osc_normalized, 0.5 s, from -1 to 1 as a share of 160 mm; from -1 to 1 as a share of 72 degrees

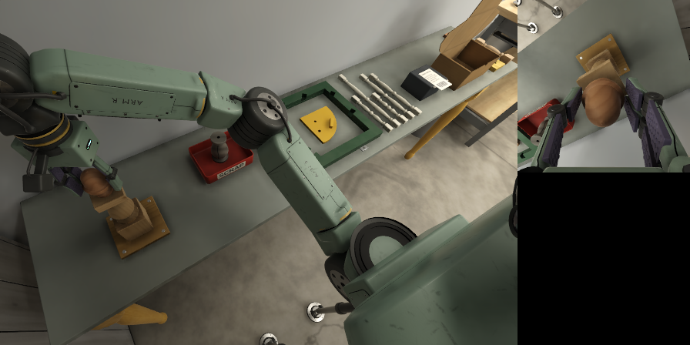R 600 393 245, 0 0 -100, 45 89 0, 57. Base. Camera 258 264 690, 43 -31 -85, -48 -87 8

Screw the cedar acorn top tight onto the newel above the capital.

[-0.001, -0.002, 0.001, 0.001, 0.003, 0.766, 0.05, 0.000, 0.000, 0.000]
